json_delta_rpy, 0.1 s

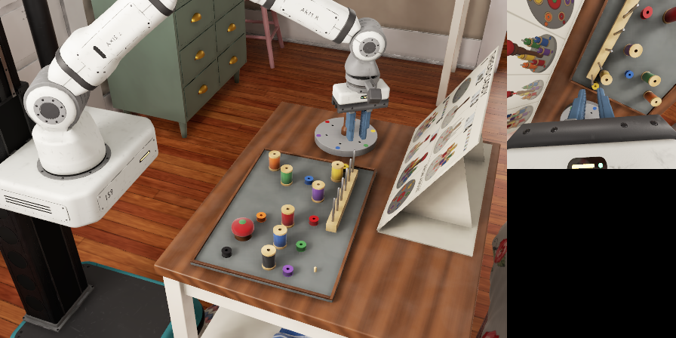R 656 238 908, -1 0 -100, -84 -54 1, 19. Base. Camera 841 -811 1595, -31 74 -60, 93 36 -3

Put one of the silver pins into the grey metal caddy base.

{"arm": {"position": {"x": 0.3, "y": -1.4, "z": -2.0}}}
